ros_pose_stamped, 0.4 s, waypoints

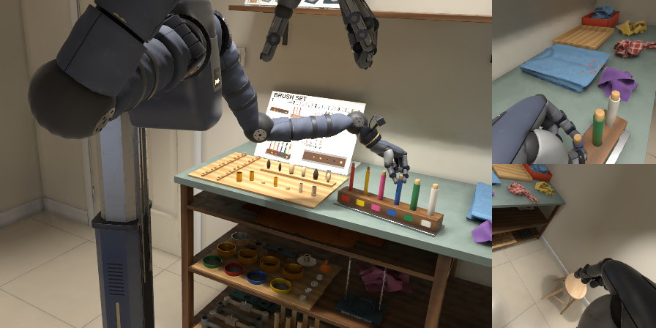R 316 -470 582, 0 0 -100, 100 0 0, 96, tips 15 -12 123, 21 106 124, 4 106 125, -13 107 122, -28 104 102. L 654 329 132, 22 -48 -85, -92 -39 -1, 4, tips 15 -34 125, 16 -62 126, 7 -44 67, -10 -42 59, -21 -41 54. Base. Camera 282 -1073 643, -7 94 -33, 100 9 3
right_pose: {position: {x: 0.3158, y: -0.4696, z: 0.5815}, orientation: {x: -0.708, y: -0.707, z: -0.001, w: 0.001}}
right_gripper: {position: 0.0960}
right_thumb: {thumb_x: 0.0149, thumb_y: -0.0120, thumb_z: 0.1231}
right_index: {index_x: 0.0211, index_y: 0.1056, index_z: 0.1242}
right_middle: {middle_x: 0.0039, middle_y: 0.1063, middle_z: 0.1253}
right_ring: {ring_x: -0.0126, ring_y: 0.1067, ring_z: 0.1216}
right_little: {little_x: -0.0282, little_y: 0.1043, little_z: 0.1022}
left_pose: {position: {x: 0.6541, y: 0.3289, z: 0.1318}, orientation: {x: 0.802, y: -0.530, z: 0.231, w: 0.147}}
left_gripper: {position: 0.0038}
left_thumb: {thumb_x: 0.0152, thumb_y: -0.0338, thumb_z: 0.1246}
left_index: {index_x: 0.0155, index_y: -0.0615, index_z: 0.1260}
left_middle: {middle_x: 0.0066, middle_y: -0.0438, middle_z: 0.0666}
left_ring: {ring_x: -0.0096, ring_y: -0.0419, ring_z: 0.0595}
left_little: {little_x: -0.0213, little_y: -0.0405, little_z: 0.0541}
base: {forward: 0.0000, left: 0.0000, turn_left: 0.000}

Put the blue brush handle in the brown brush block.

right_pose: {position: {x: 0.3155, y: -0.4691, z: 0.5818}, orientation: {x: -0.708, y: -0.707, z: -0.001, w: 0.001}}
left_pose: {position: {x: 0.6538, y: 0.3290, z: 0.1316}, orientation: {x: 0.802, y: -0.530, z: 0.232, w: 0.148}}
left_gripper: {position: 0.0114}
left_thumb: {thumb_x: 0.0152, thumb_y: -0.0291, thumb_z: 0.1244}
left_index: {index_x: 0.0147, index_y: -0.0662, index_z: 0.1259}
left_middle: {middle_x: 0.0066, middle_y: -0.0438, middle_z: 0.0686}
left_ring: {ring_x: -0.0096, ring_y: -0.0419, ring_z: 0.0615}
left_little: {little_x: -0.0213, little_y: -0.0405, little_z: 0.0561}
